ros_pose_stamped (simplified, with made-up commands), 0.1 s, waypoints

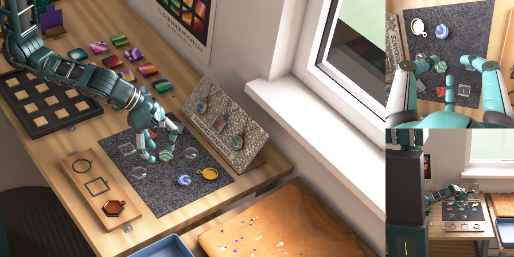R 334 -313 71, 22 -27 -94, -88 35 -31, 49, tips 0 -33 153, 29 17 152, -28 16 152. Base. Camera -185 -1383 1300, 36 62 -69, 90 -44 7
pose: {position: {x: 0.3343, y: -0.3125, z: 0.0711}, orientation: {x: -0.543, y: 0.820, z: -0.179, w: 0.018}}
gripper: {position: 0.0493}
thumb: {thumb_x: 0.0000, thumb_y: -0.0327, thumb_z: 0.1525}
index: {index_x: 0.0288, index_y: 0.0166, index_z: 0.1523}
middle: {middle_x: -0.0285, middle_y: 0.0164, middle_z: 0.1525}
base: {forward: 0.0000, left: 0.0000, turn_left: 0.000}

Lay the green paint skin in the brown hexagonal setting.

pose: {position: {x: 0.3714, y: -0.2891, z: 0.0624}, orientation: {x: -0.587, y: 0.790, z: -0.177, w: 0.028}}
gripper: {position: 0.0497}
thumb: {thumb_x: 0.0000, thumb_y: -0.0328, thumb_z: 0.1526}
index: {index_x: 0.0290, index_y: 0.0170, index_z: 0.1524}
middle: {middle_x: -0.0289, middle_y: 0.0165, middle_z: 0.1526}
base: {forward: 0.0004, left: 0.0000, turn_left: 0.001}
